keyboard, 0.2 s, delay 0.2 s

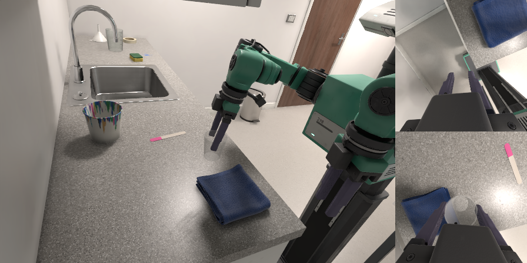R 95 382 560, -18 98 0, -2 0 100, 62. L 301 334 310, 0 100 0, -3 0 100, 30. Camera 507, 7 54 84, 99 -12 0

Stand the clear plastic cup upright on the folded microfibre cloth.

R> d20 f5 s32 x1
